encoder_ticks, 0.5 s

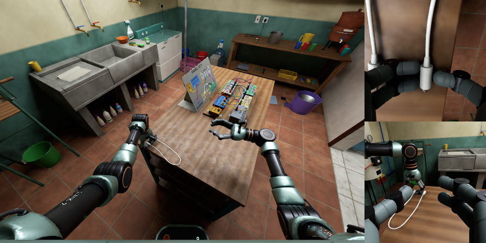R joints 13 20 80 107 -76 4, 557 -157 230, 31 95 -4, 95 -31 -1, 32, tips 0 -25 145, 12 24 147, -12 24 147. L joints 37 -2 47 -2 -84 -30, 601 217 0, 0 0 -100, -85 52 0, 15, tips 0 18 129, 12 -14 131, -12 -14 131. Torso joints 836. Base. Head 0 48. Camera 133 -1 746, 67 0 -74, 0 -100 0
2195,2280,2958,3264,1187,2097,32,0,-25,145,12,24,147,-12,24,147,2471,2025,2581,2030,1094,1707,15,0,18,129,12,-14,131,-12,-14,131,836,0,0,2048,2048,2593

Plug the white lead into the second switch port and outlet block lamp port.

2195,2280,2958,3264,1187,2097,32,0,-25,145,12,24,147,-12,24,147,2471,2025,2580,2030,1094,1706,0,0,9,126,12,-5,128,-12,-6,128,836,0,0,2048,2048,2593
